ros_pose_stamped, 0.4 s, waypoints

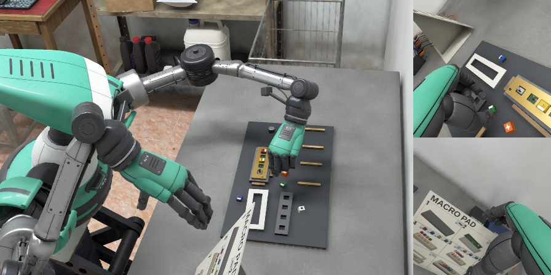R 469 -280 386, 0 0 -100, 100 0 0, 96, tips 15 -12 123, 21 106 124, 4 106 125, -13 107 122, -28 104 102. L 586 168 68, 0 0 -100, 35 94 0, 10, tips 15 -29 125, 15 -64 126, 6 -43 74, -10 -40 66, -22 -39 60. Base. Camera 743 -859 1077, -25 72 -65, 97 24 -10
right_pose: {position: {x: 0.4692, y: -0.2798, z: 0.3859}, orientation: {x: -0.708, y: -0.707, z: 0.000, w: 0.001}}
right_gripper: {position: 0.0960}
right_thumb: {thumb_x: 0.0149, thumb_y: -0.0120, thumb_z: 0.1231}
right_index: {index_x: 0.0211, index_y: 0.1056, index_z: 0.1242}
right_middle: {middle_x: 0.0039, middle_y: 0.1063, middle_z: 0.1253}
right_ring: {ring_x: -0.0125, ring_y: 0.1067, ring_z: 0.1216}
right_little: {little_x: -0.0281, little_y: 0.1044, little_z: 0.1022}
left_pose: {position: {x: 0.5855, y: 0.1679, z: 0.0684}, orientation: {x: -0.177, y: -0.984, z: 0.002, w: 0.002}}
left_gripper: {position: 0.0098}
left_thumb: {thumb_x: 0.0147, thumb_y: -0.0291, thumb_z: 0.1249}
left_index: {index_x: 0.0152, index_y: -0.0644, index_z: 0.1258}
left_middle: {middle_x: 0.0063, middle_y: -0.0434, middle_z: 0.0742}
left_ring: {ring_x: -0.0101, ring_y: -0.0402, ring_z: 0.0658}
left_little: {little_x: -0.0216, little_y: -0.0393, little_z: 0.0598}
base: {forward: 0.0000, left: 0.0000, turn_left: 0.000}

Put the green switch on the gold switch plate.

right_pose: {position: {x: 0.4687, y: -0.2786, z: 0.3872}, orientation: {x: -0.707, y: -0.707, z: 0.000, w: 0.000}}
left_pose: {position: {x: 0.5954, y: 0.1587, z: 0.0518}, orientation: {x: -0.207, y: -0.978, z: -0.001, w: -0.002}}
left_gripper: {position: 0.0087}
left_thumb: {thumb_x: 0.0148, thumb_y: -0.0290, thumb_z: 0.1248}
left_index: {index_x: 0.0150, index_y: -0.0646, index_z: 0.1258}
left_middle: {middle_x: 0.0062, middle_y: -0.0435, middle_z: 0.0733}
left_ring: {ring_x: -0.0102, ring_y: -0.0403, ring_z: 0.0654}
left_little: {little_x: -0.0214, little_y: -0.0393, little_z: 0.0600}
base: {forward: -0.0001, left: 0.0001, turn_left: 0.000}
